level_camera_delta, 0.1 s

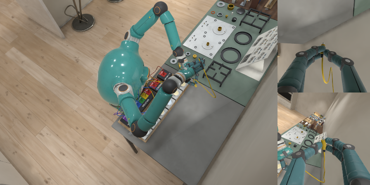R 193 918 660, 70 19 69, 64 -59 -49, 6, tips 0 -12 145, 12 12 147, -12 12 146. L 211 1259 735, 42 51 -75, 90 -30 30, 0, tips 0 8 144, 12 -4 145, -12 -13 146. Base. Camera 1475, -12 87 48, 99 13 0

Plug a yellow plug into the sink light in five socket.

R506565504465487475494t500516492i500486494m500487494 L515444524503509481500t500496498i500500499m500508497 B500500500
